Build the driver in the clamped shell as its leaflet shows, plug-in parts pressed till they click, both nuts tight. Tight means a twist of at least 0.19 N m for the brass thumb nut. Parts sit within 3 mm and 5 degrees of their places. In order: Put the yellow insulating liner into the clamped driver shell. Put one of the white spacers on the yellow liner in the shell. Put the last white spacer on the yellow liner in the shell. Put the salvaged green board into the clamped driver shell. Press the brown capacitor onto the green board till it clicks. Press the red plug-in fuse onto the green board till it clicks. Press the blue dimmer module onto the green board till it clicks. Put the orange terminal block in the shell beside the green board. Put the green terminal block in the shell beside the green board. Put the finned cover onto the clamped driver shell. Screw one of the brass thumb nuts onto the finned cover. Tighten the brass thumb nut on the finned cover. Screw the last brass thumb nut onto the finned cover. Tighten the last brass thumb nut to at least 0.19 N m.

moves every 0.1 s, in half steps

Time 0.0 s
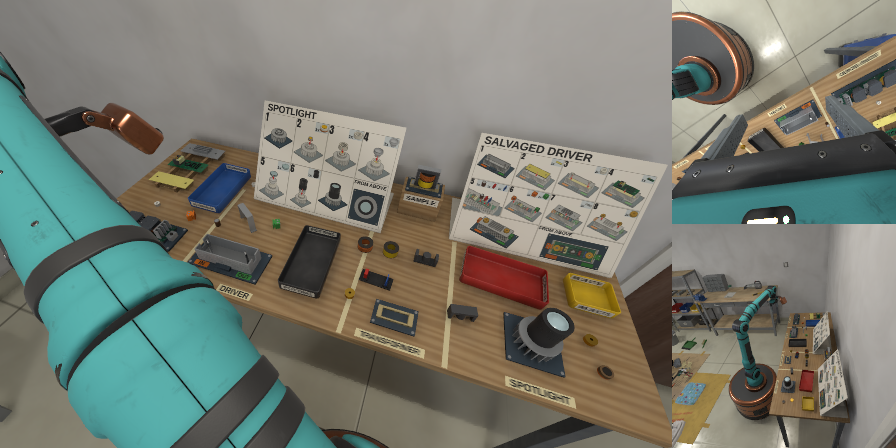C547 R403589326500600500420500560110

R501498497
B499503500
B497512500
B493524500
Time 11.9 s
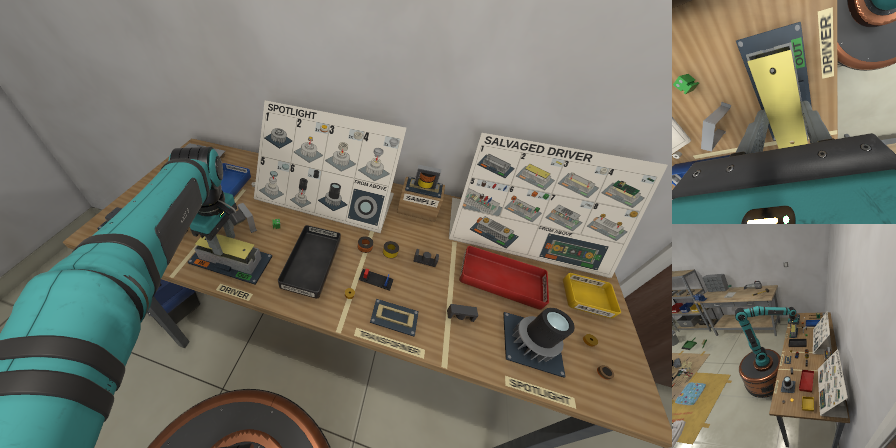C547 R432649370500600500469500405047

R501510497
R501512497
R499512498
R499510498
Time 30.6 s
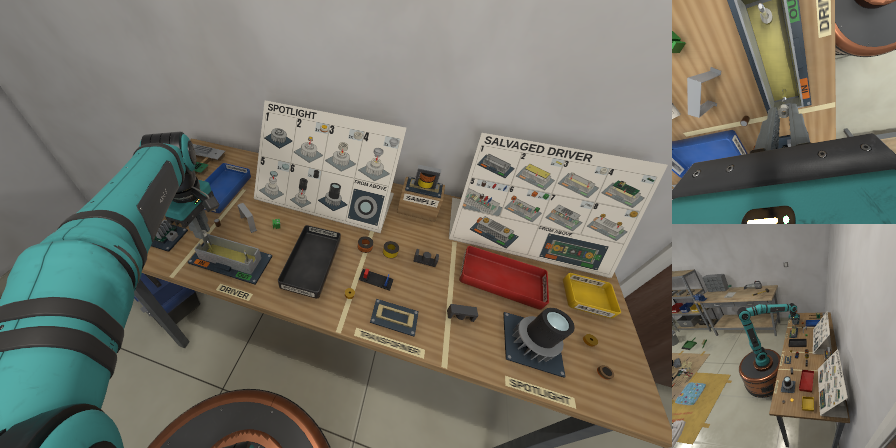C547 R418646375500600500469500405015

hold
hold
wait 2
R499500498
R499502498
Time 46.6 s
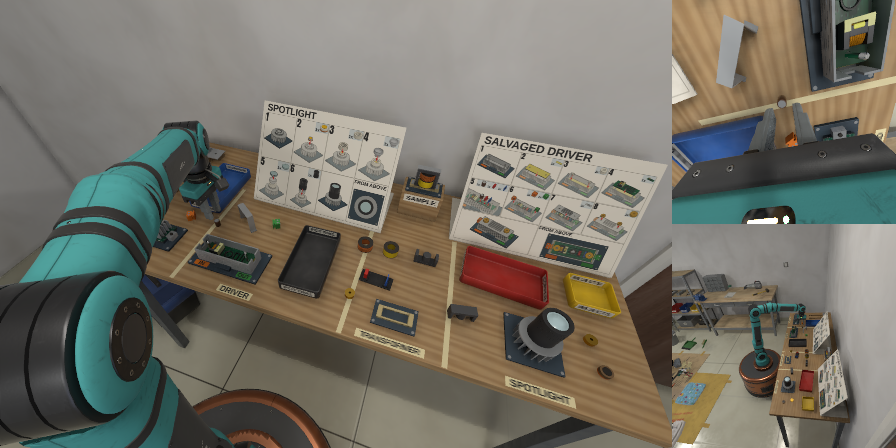C547 R415654402500600499468499405025

R497510505
hold
hold
hold
R501508497
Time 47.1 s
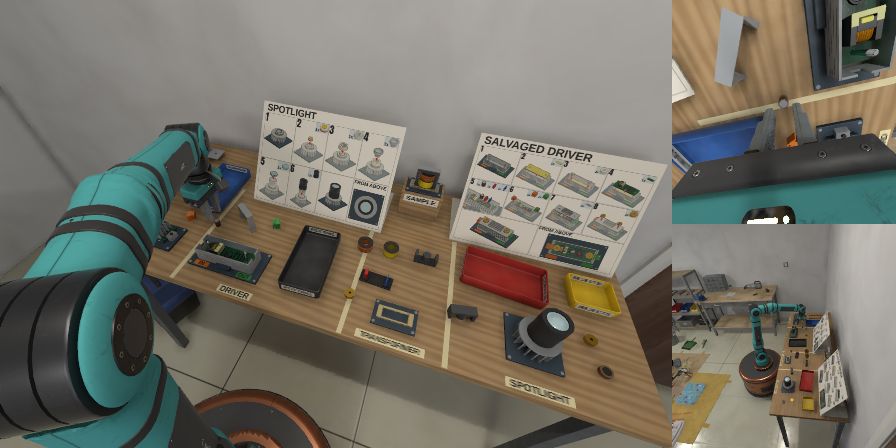C547 R414655402500600500468500405025

R501520497
R501532497
R501534497
R501530497
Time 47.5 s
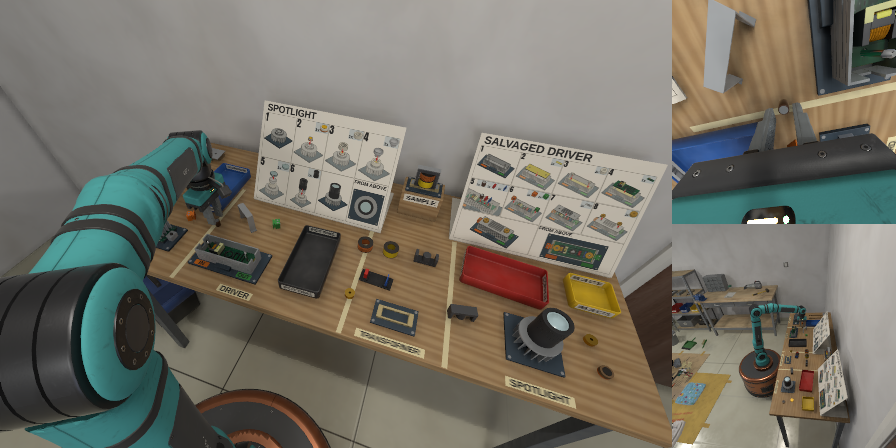C547 R415660402500600500468500405025

R501522497
hold
R499502498
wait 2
R501498497500500500475
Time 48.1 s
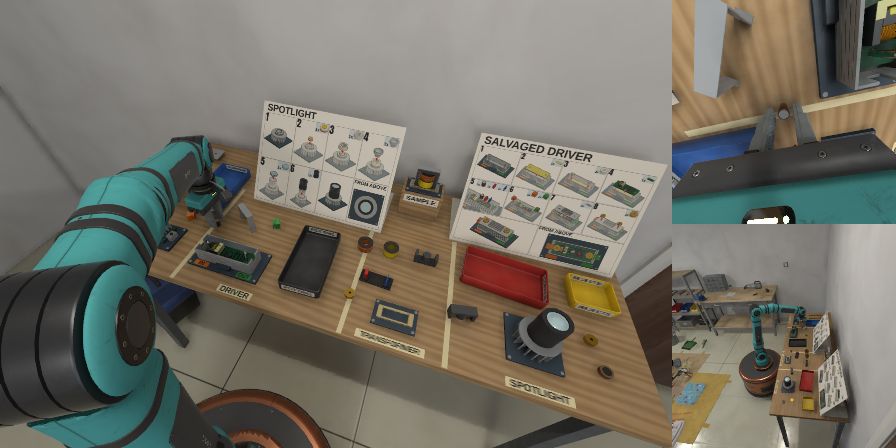C547 R414663402500600500468500405025

hold
hold
hold
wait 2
R503466491
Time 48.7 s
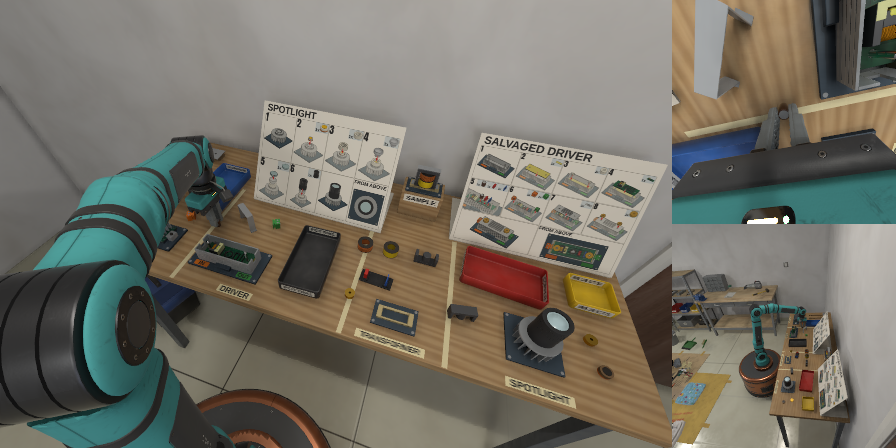C547 R415663402500600500468500405015

R508434480
R522404457
R536398431
R550410403
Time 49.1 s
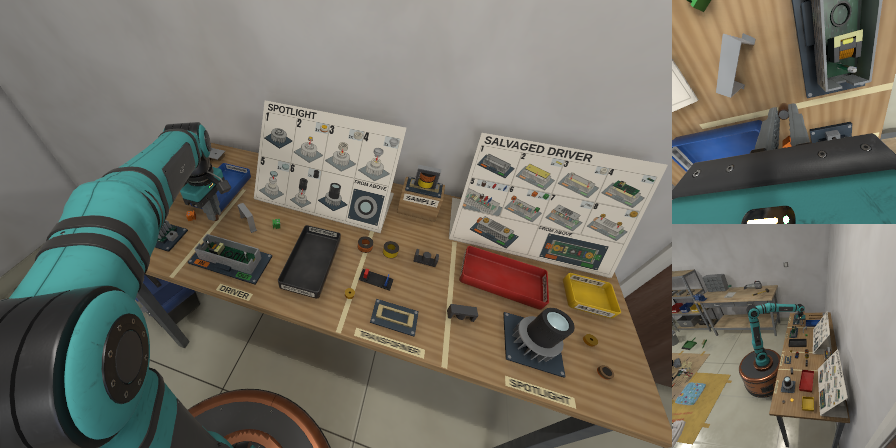C547 R418650396500600500468500405015

R558428388500500500500
R560460388
R555488398500500500500
R541522419
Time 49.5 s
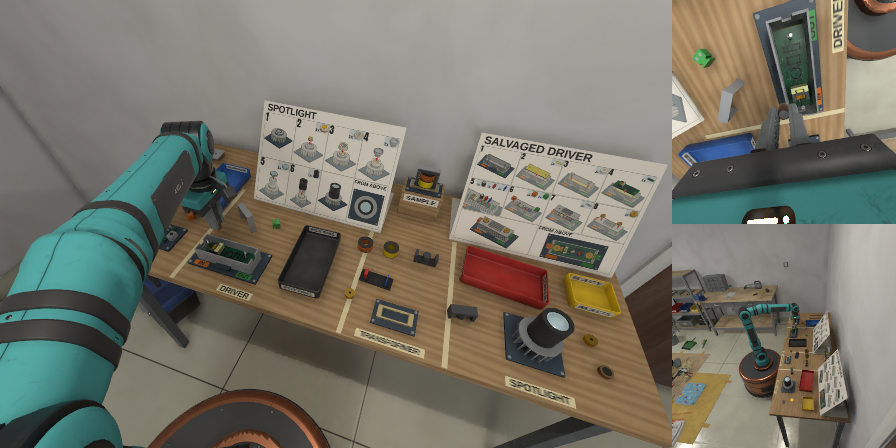C547 R428641378500600500469500405015

R529544442
R515556468
R508556485
R503546495
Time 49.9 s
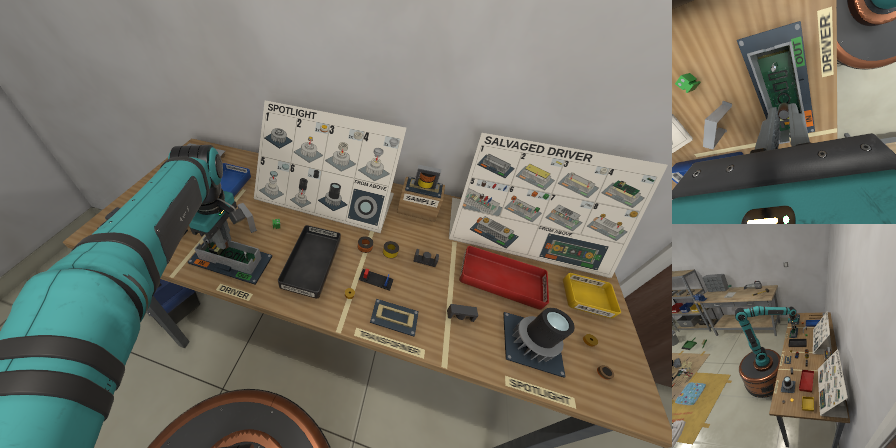C547 R431649370500600500468500405015

R499536498
R499520498
R499508498
hold
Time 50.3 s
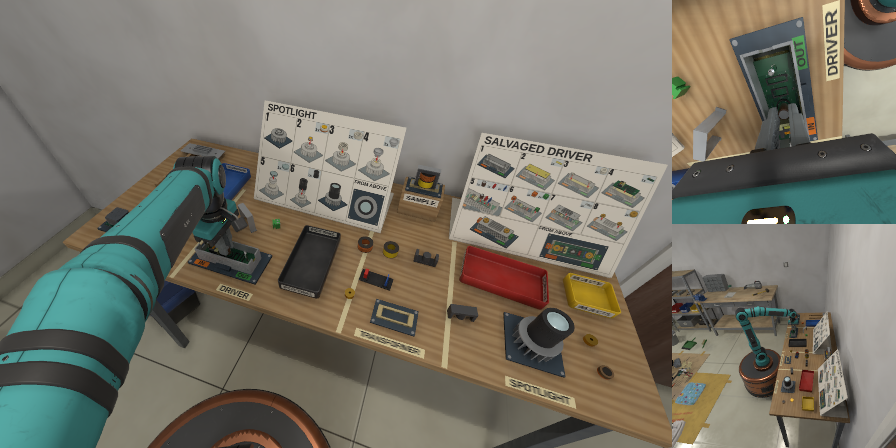C547 R432654370500600500468500405015

hold
R499500498
R499502498
R499506498
R499508498
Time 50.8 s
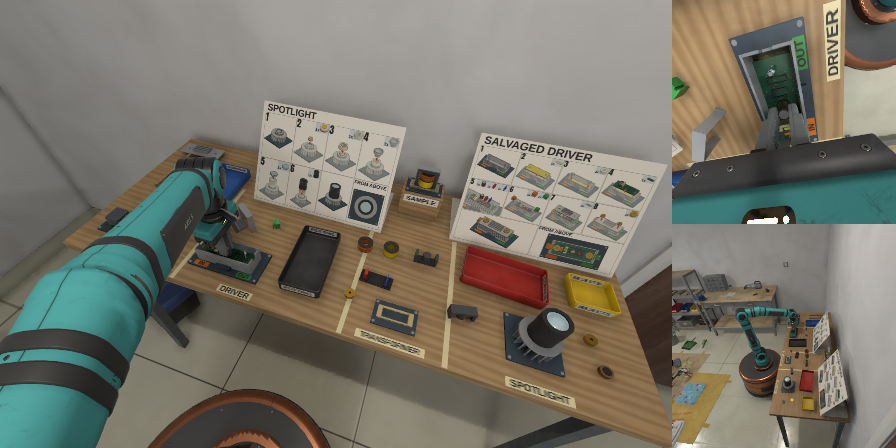C547 R431655370500600500468500405015

R499510498
R499512498
R499512498
R499516498
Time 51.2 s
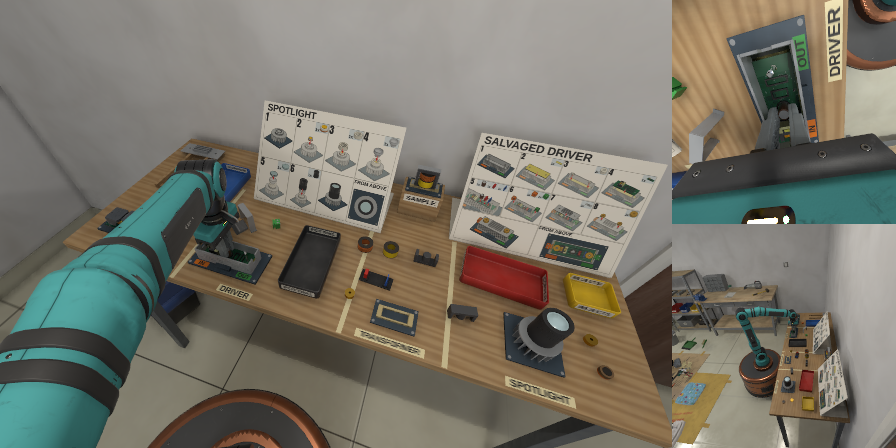C547 R431656370500600500468500405015

R501520497
R501520497
hold
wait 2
R499506498
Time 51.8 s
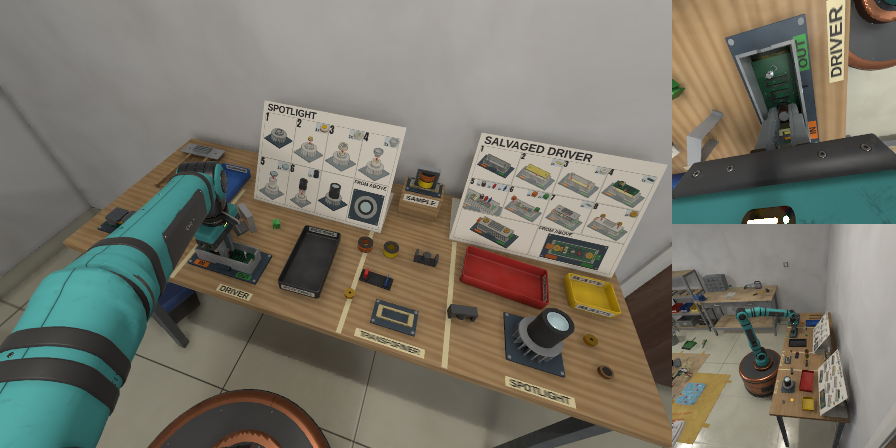C547 R431658370500600500469500405015

R499500498
hold
R499498498500500500510
R499498496500500500507
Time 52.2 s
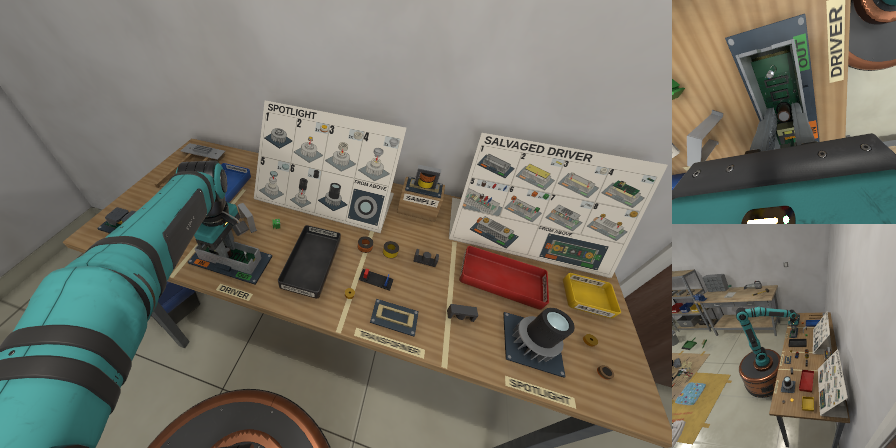C547 R431658370500600500468500405024

hold
R501498497
R501498497
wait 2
R499482498
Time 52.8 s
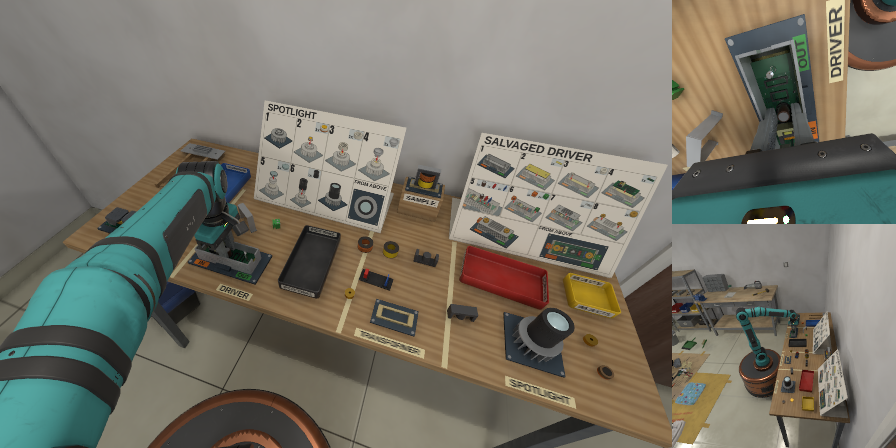C547 R431658370500600500469500405022

R499464498
R499446498
R503438497
R516432497
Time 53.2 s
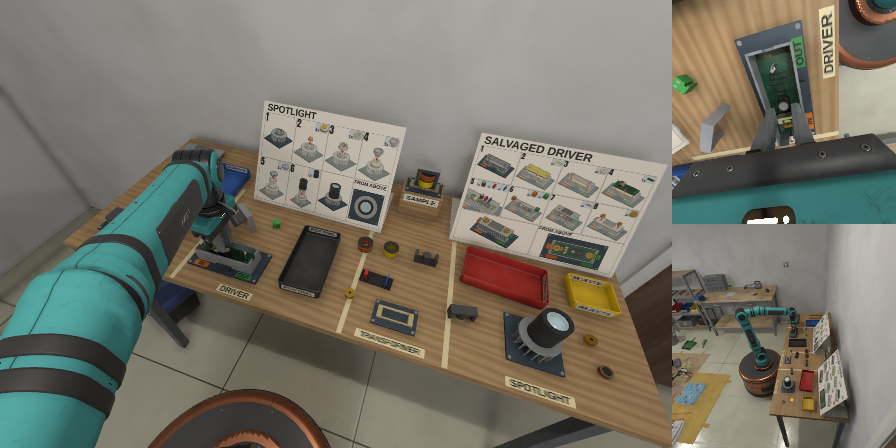C547 R432649370500600500469500405022

R534430493500500500506
R564438489
R594450484
R624466480499502498500
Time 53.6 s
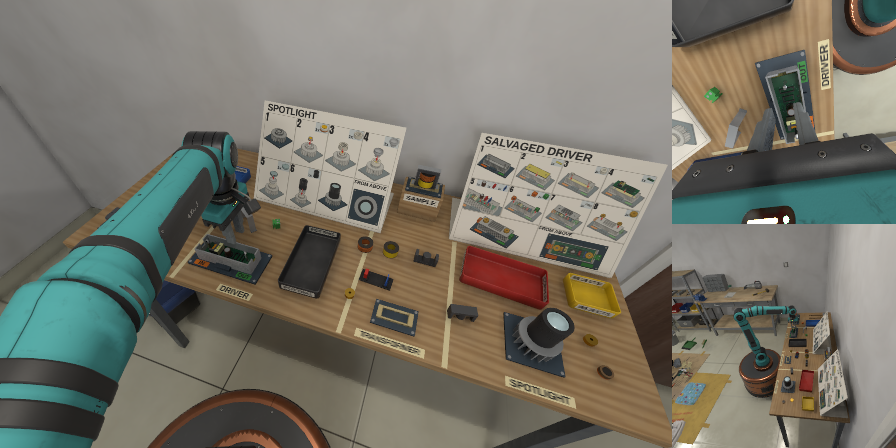C547 R443639369499600500469500405028

R645476479
R657484478499504498500
R663490476
R663496476
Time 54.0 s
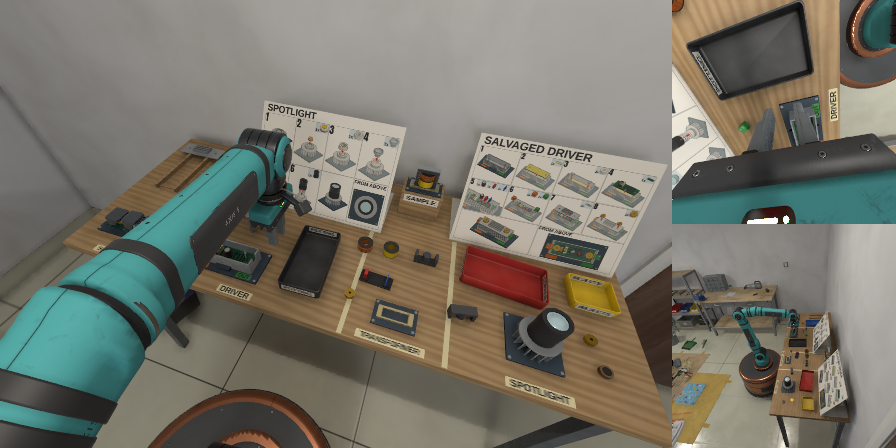C547 R470636365499600500467500406028

R663502476501502497500
R661510478501504497500
R659520479
R651534479499504496500
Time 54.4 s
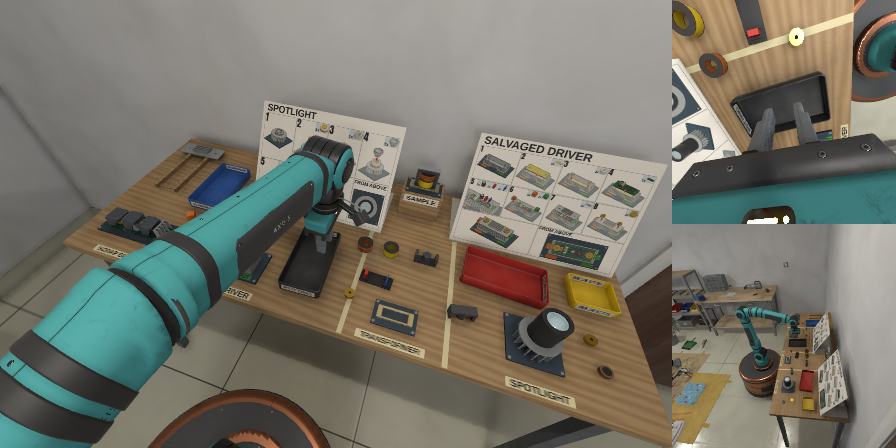C547 R498638362498600501465500406028

R637546482
R615562485
R590570487499502496500
R564568489
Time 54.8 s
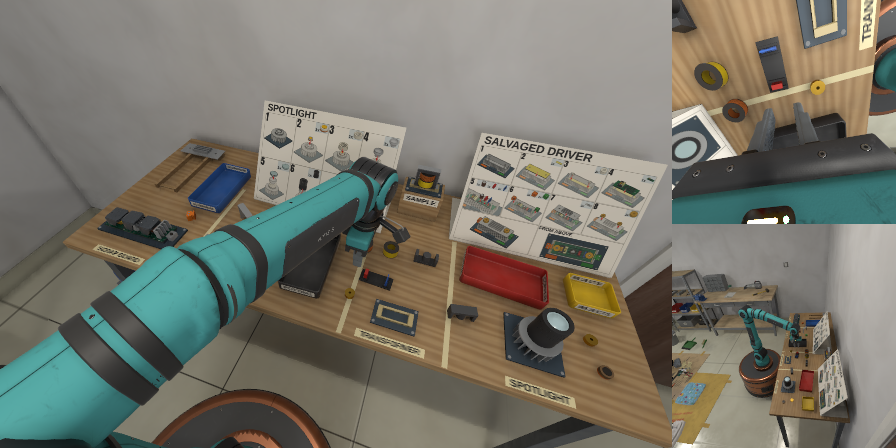C547 R518649359499600500464500407028

R542554492499502498500
R522532497
hold
hold
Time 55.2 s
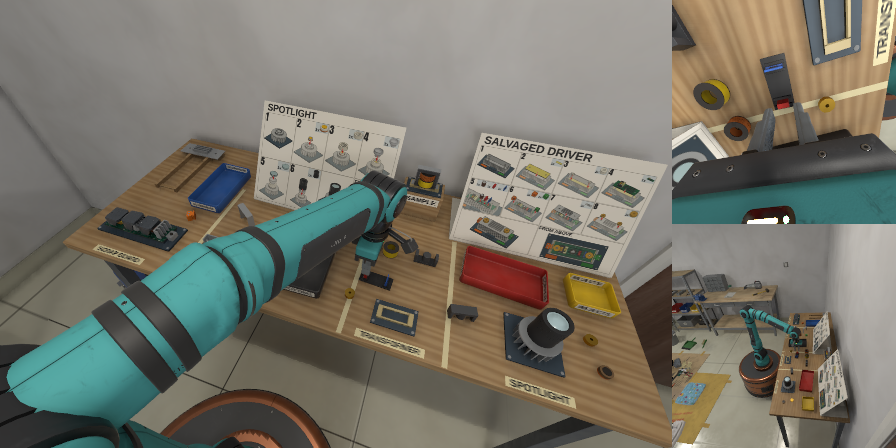C547 R522655359500600500464500407028

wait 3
R498500501
hold
R498500501
hold
hold
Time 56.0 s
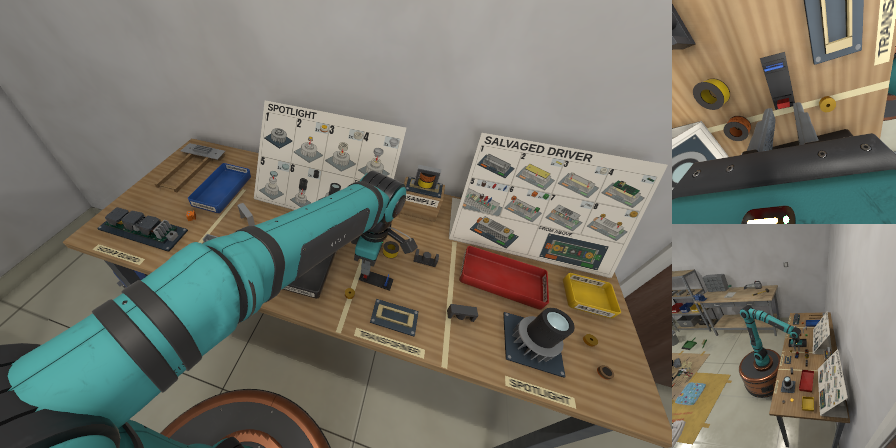C547 R522655359500600500464500407028

R497508499
R498518501
R498530501
R500532500
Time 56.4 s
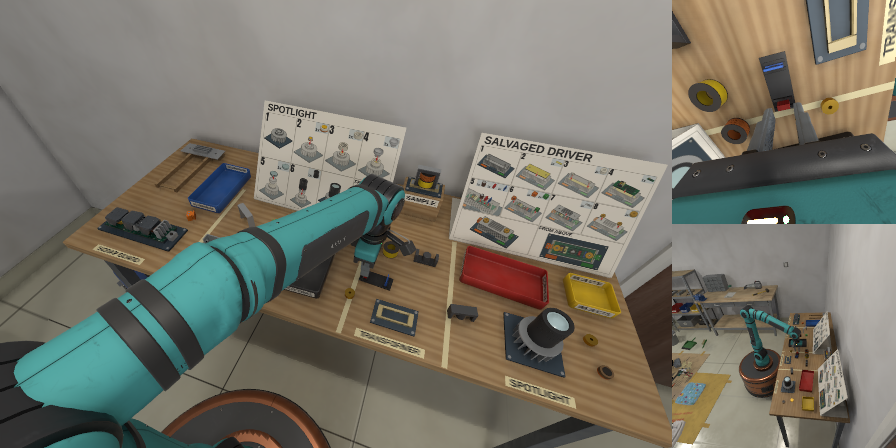C547 R522658359500600500464500407028

R499528498
R499520498
hold
hold
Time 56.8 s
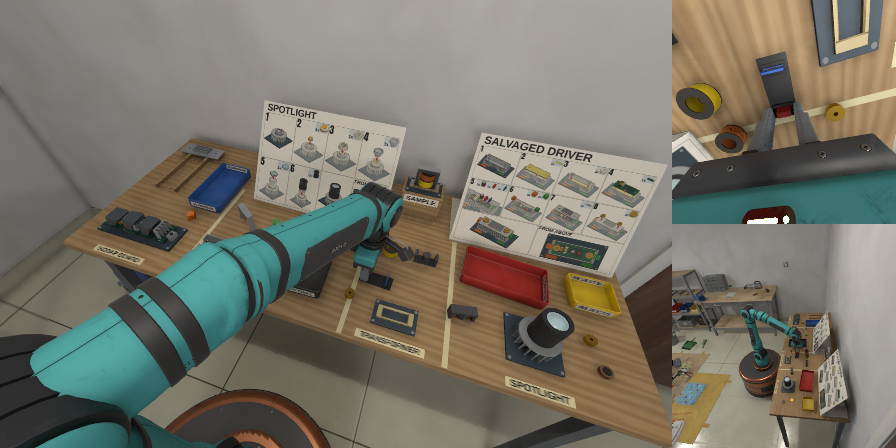C547 R522662359500600500464500407028

hold
R497498499
hold
R499498498500502500473
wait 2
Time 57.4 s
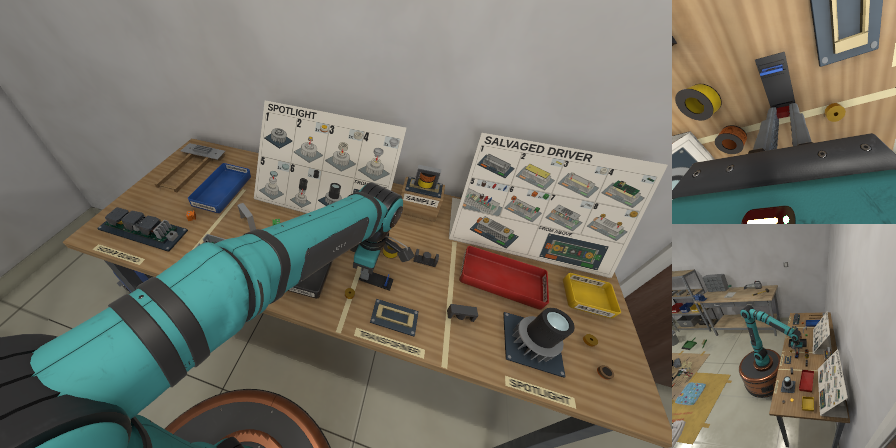C547 R522662359500600500463500407017

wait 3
R492466501
R479432501500498500500
R453402503
R424396506
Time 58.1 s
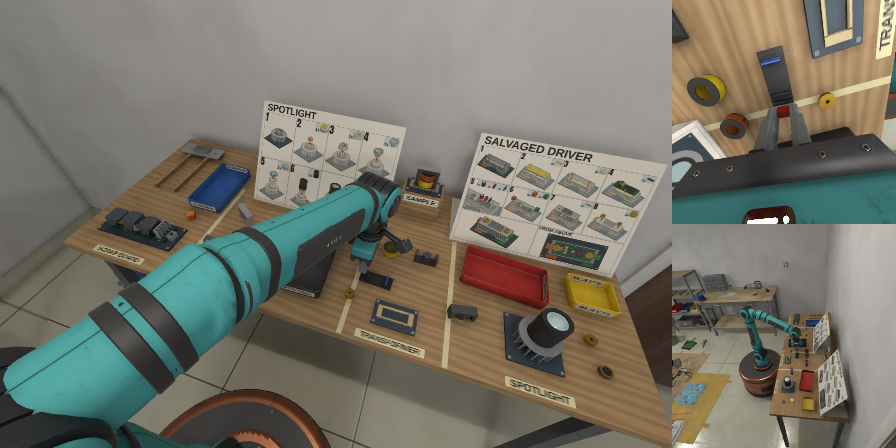C547 R519653359500600500463500407017

R388406512500498500500
R361420514
R341442515
R332460515501496502500
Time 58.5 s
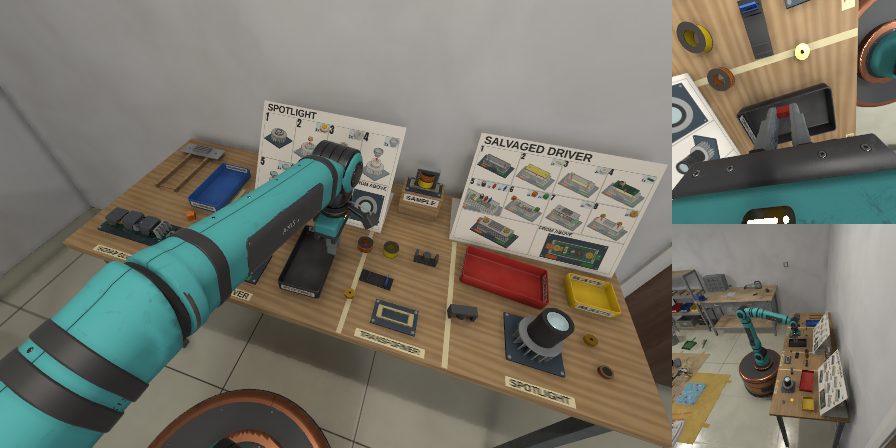C547 R497639362501600500464500407017

R329478517
R327490517501496502500
R325502518501496502500
R327510519
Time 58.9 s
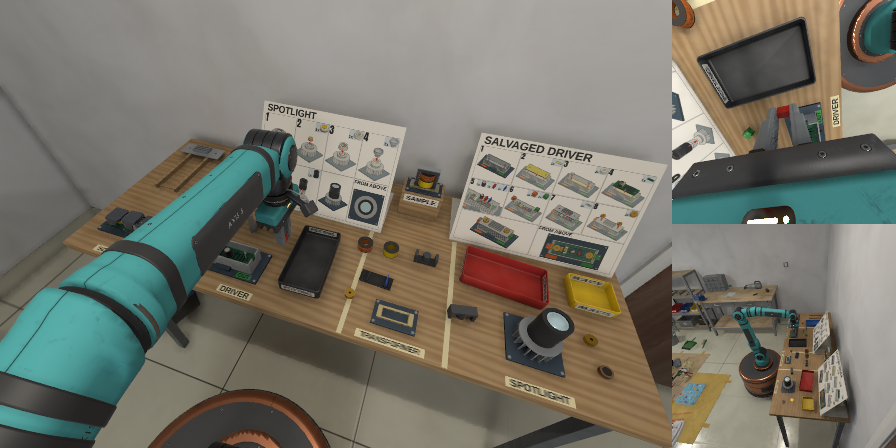C547 R467636365502600500466500406017

R339522517501496504500
R358534516
R390550511499496504500
R423562509
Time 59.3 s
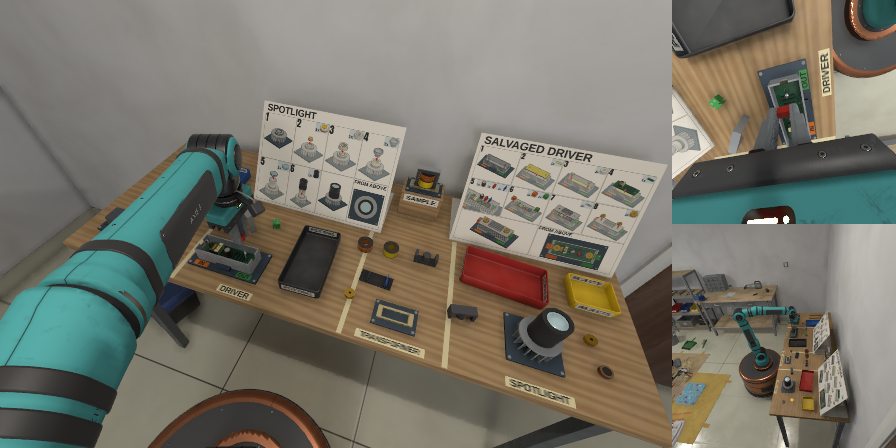C547 R442641368501600500468500405017

R459566503501498502500
R482564502
R495550497
R499538498
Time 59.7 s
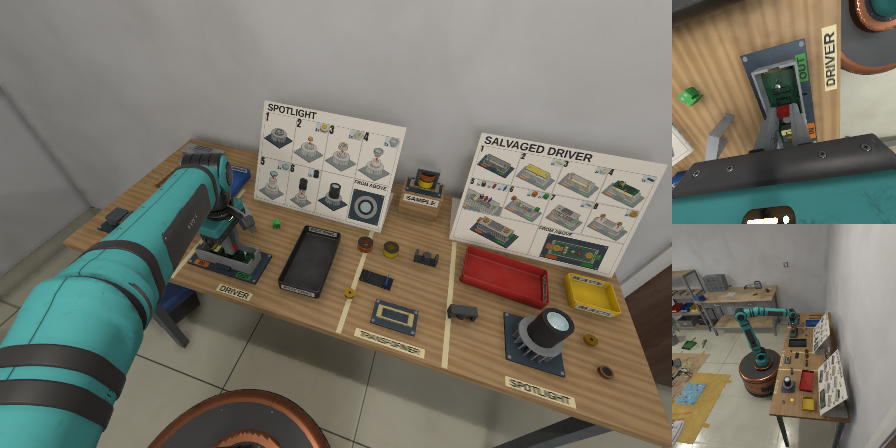C547 R436653369500600500469500405017

R501520497
hold
R499500498
hold
hold
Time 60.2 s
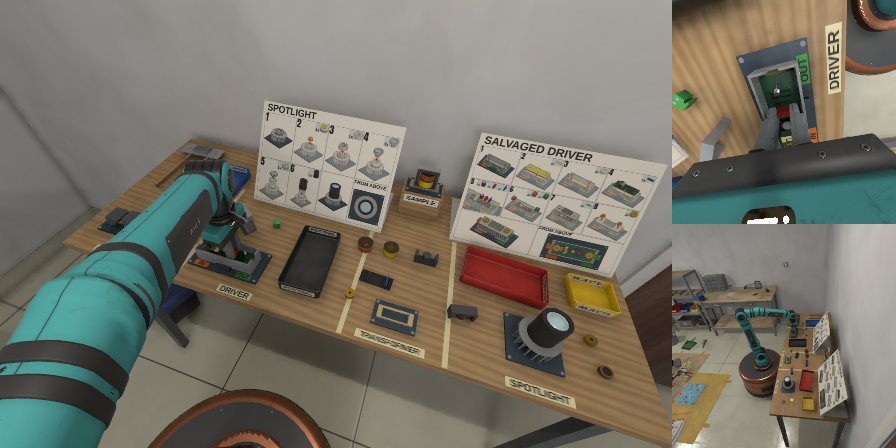C547 R436655369500600500469500405017

R499500498
R499502498
R499506498
R499508498
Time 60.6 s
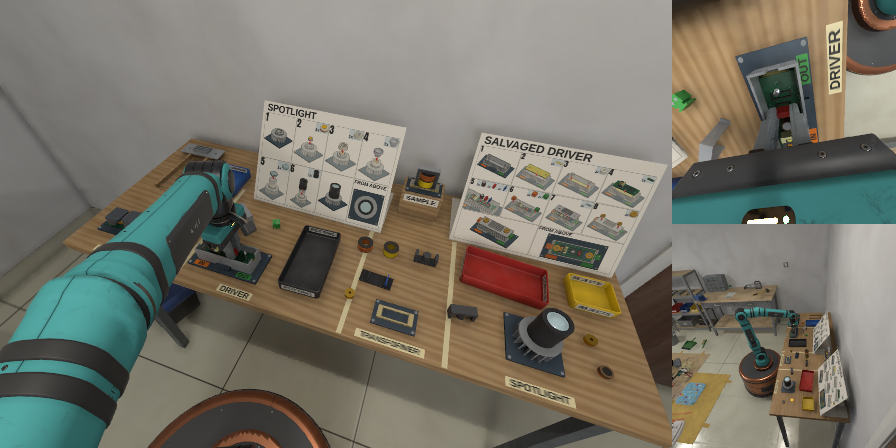C547 R436656369500600500469500405017

R499510498
R499512498
R499512498
R499516498
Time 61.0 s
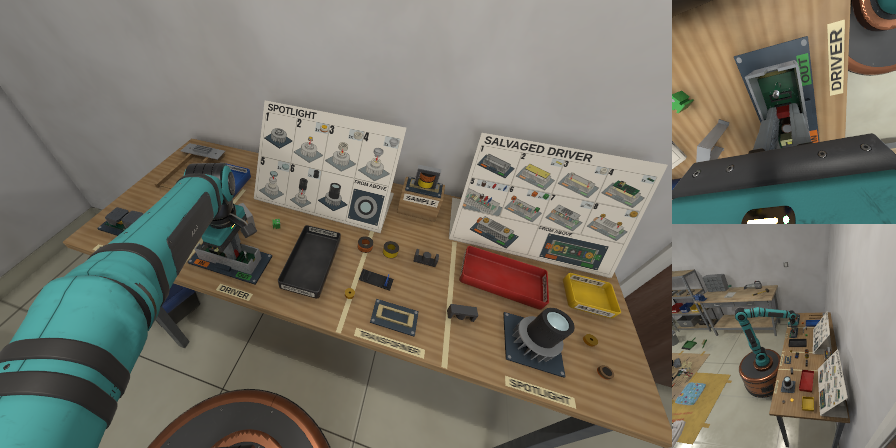C547 R436657369500600500469500405017

R499520498
R499498498500500500500
hold
hold
hold
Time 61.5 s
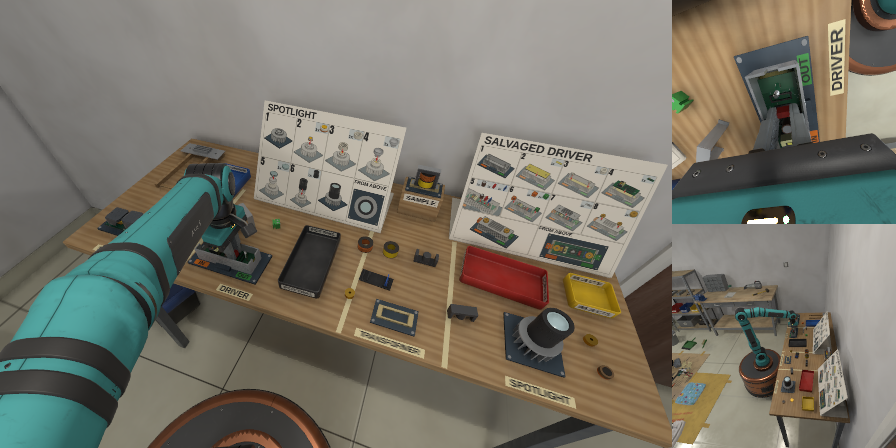C547 R436658369500600500469500405017

hold
hold
R499498498500500500510
R499498498500500500506
hold
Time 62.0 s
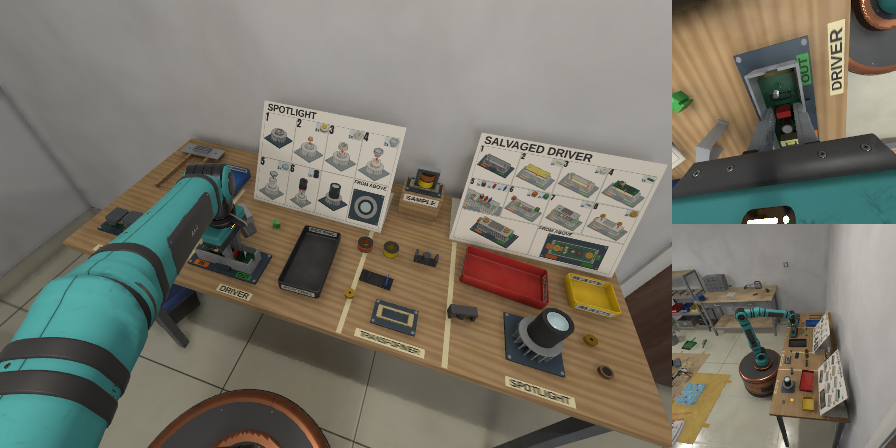C547 R436658369500600500469500405023

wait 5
R501496497
hold
hold
hold
R501482497
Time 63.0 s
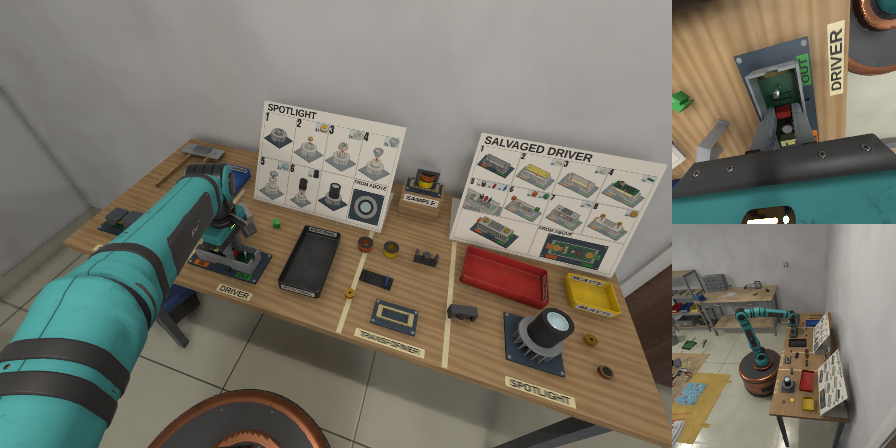C547 R436657369500600500469500405023

R501466497
R501446497
R503438497
R515430495
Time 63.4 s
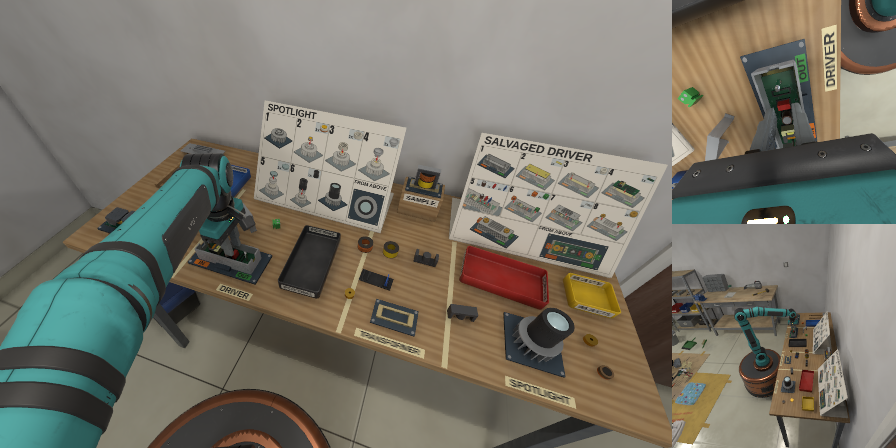C547 R437650369500600500469500405023

R535428492500502500510
R571436487
R603450481
R635466476500502500500
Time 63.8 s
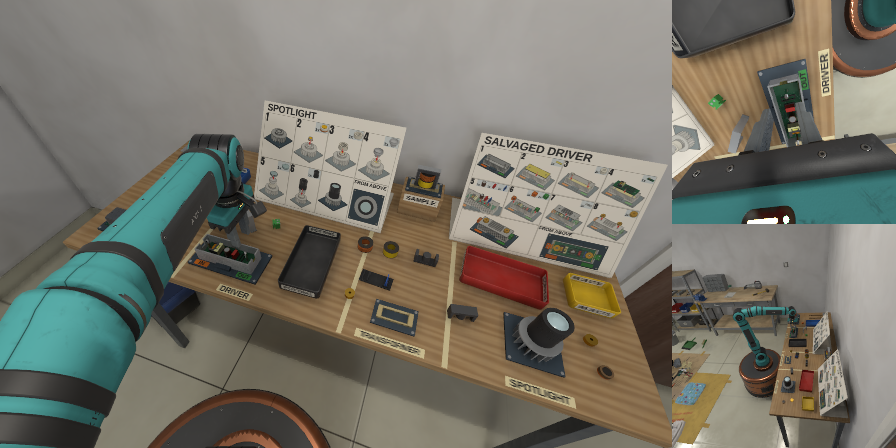C547 R447639367500600500468500405033

R655478472
R670486471499502498500
R673492470499502498500
R674496472499504496500
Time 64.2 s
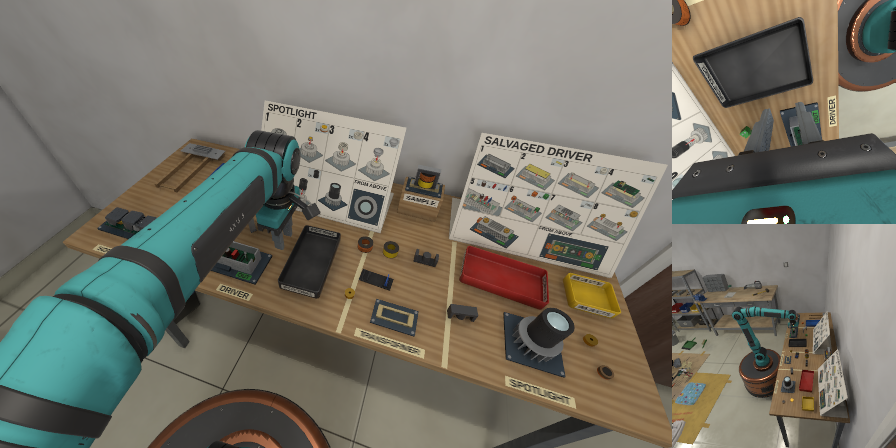C547 R475636363499600501467500406033

R671502471
R671508471499504496500
R670518471
R666530474
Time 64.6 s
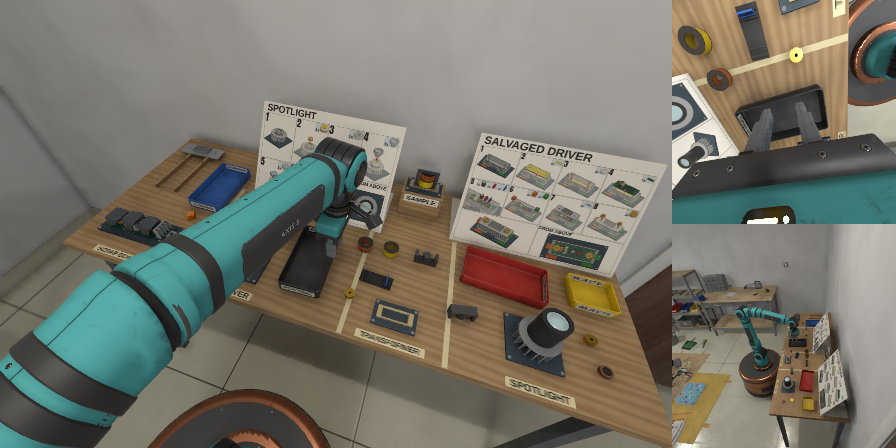C547 R504637358499600501465500406033

R654542476499502498500
R630560480
R602572483499502496500
R570572487499502496500
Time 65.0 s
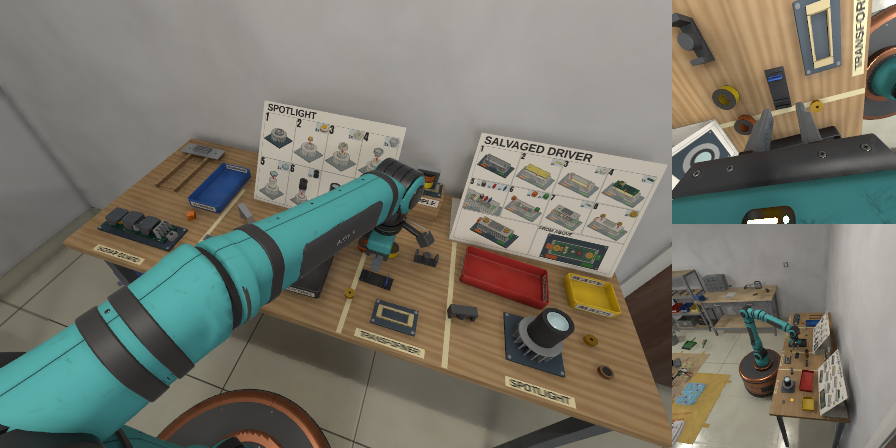C547 R528646355499600501464500407033

R546558491
R523536494
hold
hold
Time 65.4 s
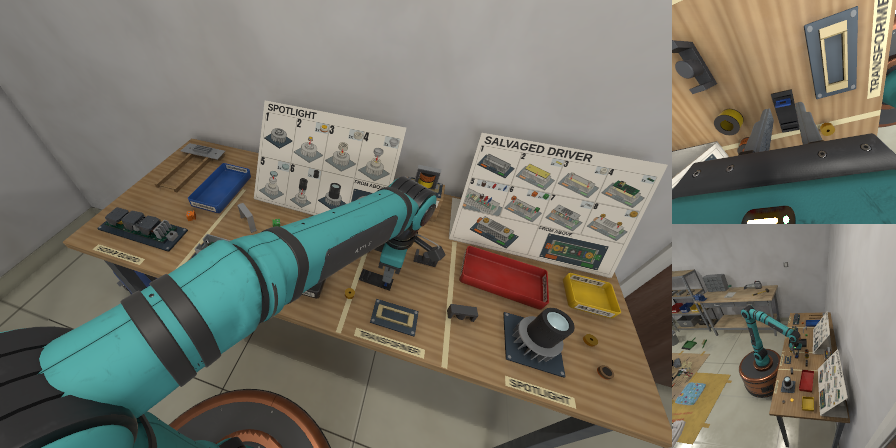C547 R535654354500600500463500407033

hold
hold
R500500500
hold
R501500502
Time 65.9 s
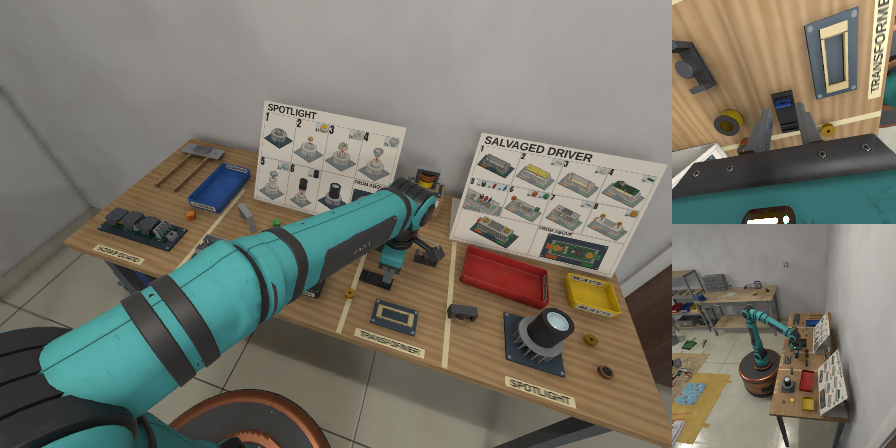C547 R535655354500600500464500407033

hold
R498498501
hold
R497498499
hold
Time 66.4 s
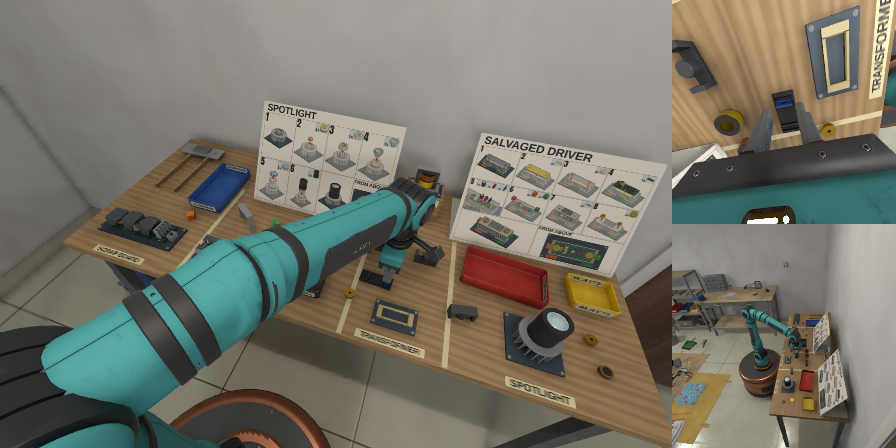C547 R535655354500600500464500407033

R499500498
R497508499
R498518501
R498526501
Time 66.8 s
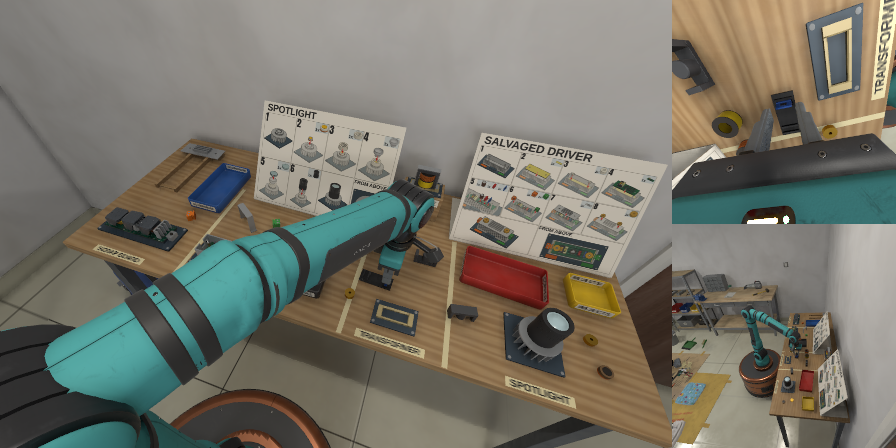C547 R535657354500600500464500407033

R500530500
R499526498
R499520498
hold
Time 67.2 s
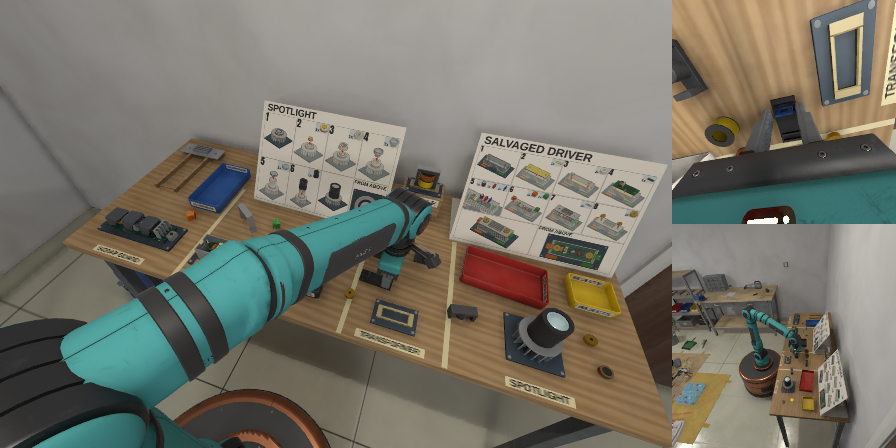C547 R535662354500600500464500407033

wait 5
R497496499
hold
hold
R497498499500500500467
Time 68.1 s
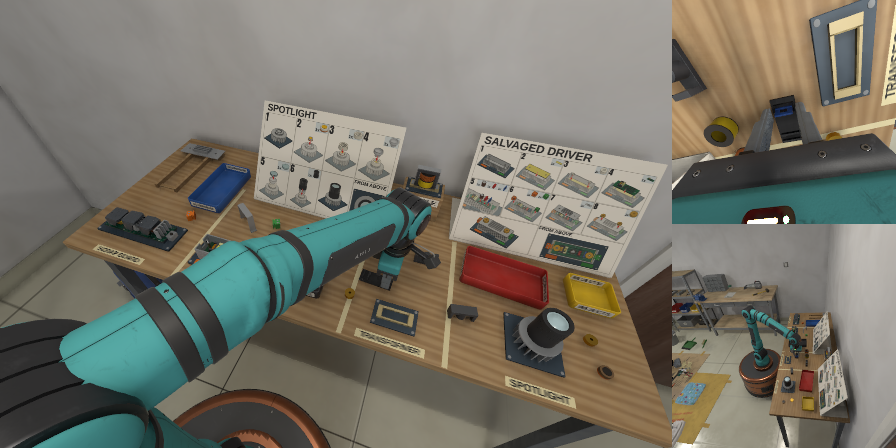C547 R534661354500600500464500407033

hold
R499498498
hold
hold
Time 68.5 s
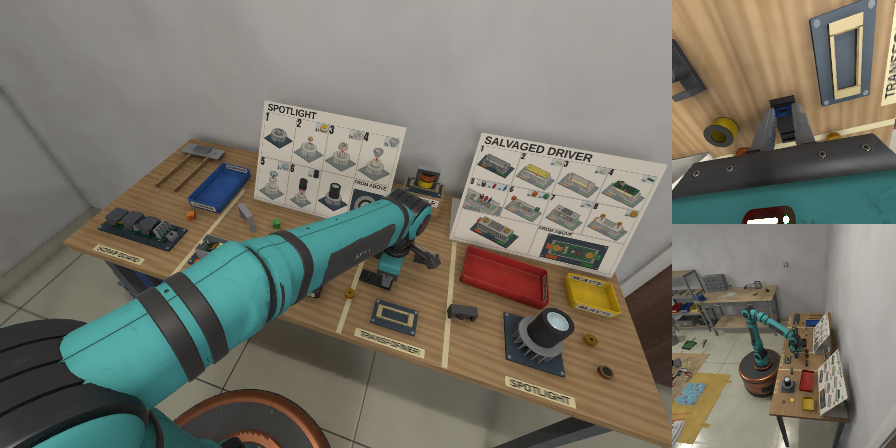C547 R535661354500600500464500407023

hold
R491468499
R481436500
R457404504
R433396507
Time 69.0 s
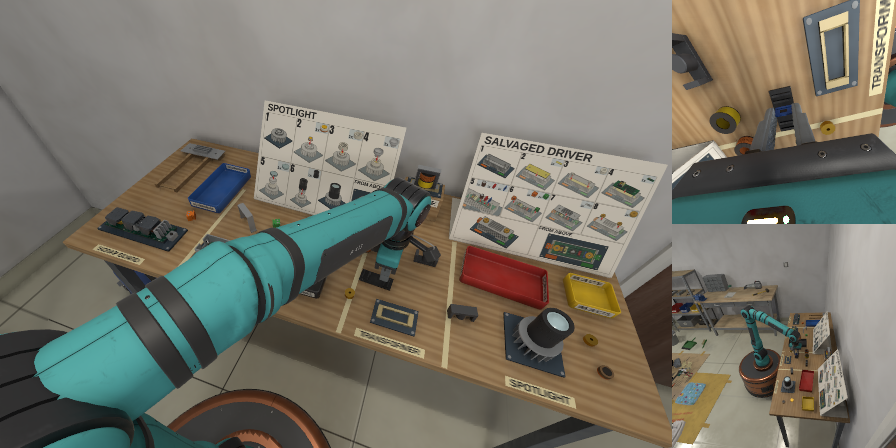C547 R532653354500600500464500407023

R399404512500498500500
R374418514
R352436517
R344452520501498502500
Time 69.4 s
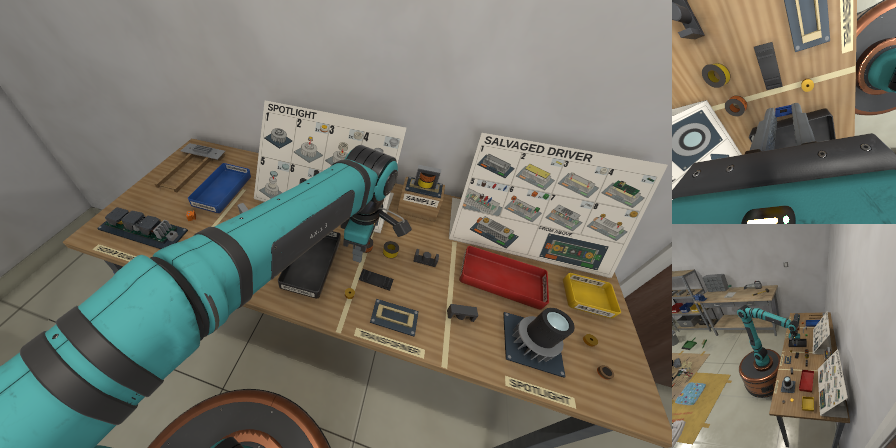C547 R512638357501600500464500407023

R339468522
R336480521
R334490521501496502500
R334500521
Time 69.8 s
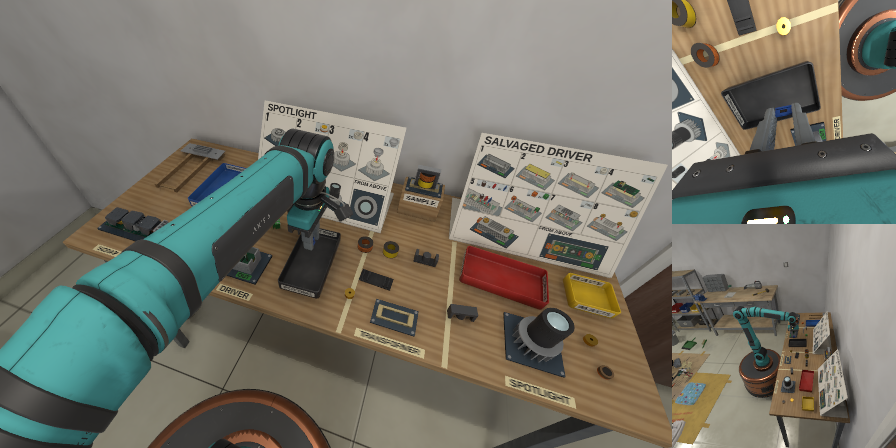C547 R484634361501600500465500406023

R335510523501496502500
R337518522501496504500
R349530522
R365540519501496504500
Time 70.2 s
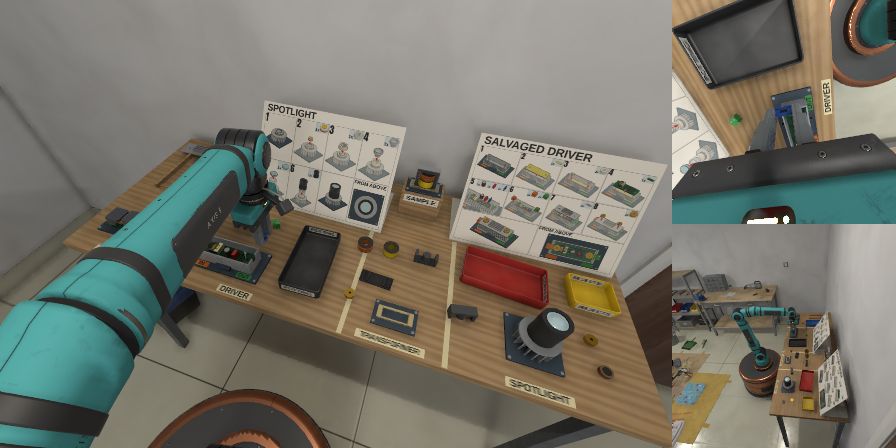C547 R456636365501600500468500405023

R398554515
R427562509
R461560504501498502500
R484554501
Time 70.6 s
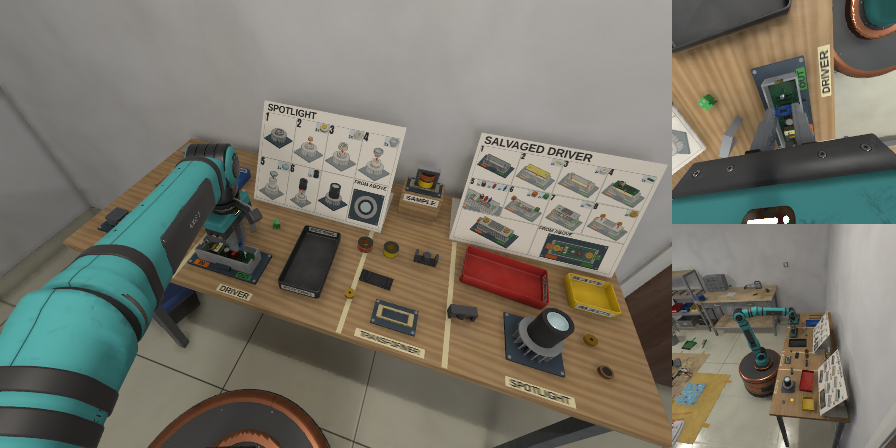C547 R441646367500600500469500405023

R496540499
R499530498
R499516498
hold
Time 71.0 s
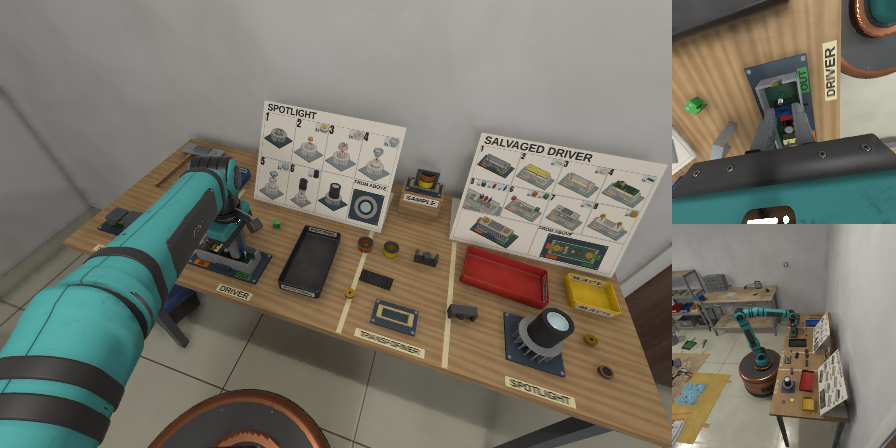C547 R441652367500600500469500405023

hold
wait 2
R499504498
R498508501
R498512501
